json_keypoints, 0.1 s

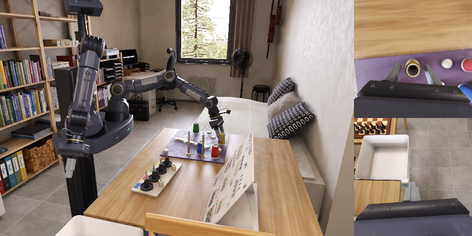R 227 -542 955, 6 -53 -85, -99 -10 0, 0. L 734 208 875, 33 -5 -94, -17 -99 0, 64. Base. Camera 865 -1249 1465, -26 91 -31, 96 28 0
{"right": {"points": [220.0, -478.7, 1056.5, 236.6, -541.3, 955.0, 216.7, -543.4, 955.0]}, "left": {"points": [693.5, 214.6, 987.7, 726.5, 166.8, 874.7, 740.9, 249.2, 875.0]}, "base": [0.0, 0.0, 0.000]}

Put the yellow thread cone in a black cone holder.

{"right": {"points": [220.0, -478.8, 1056.5, 236.7, -541.4, 955.0, 216.6, -543.5, 955.0]}, "left": {"points": [693.7, 214.9, 987.9, 730.0, 185.3, 875.0, 738.0, 231.2, 875.2]}, "base": [0.0, 0.1, 0.000]}
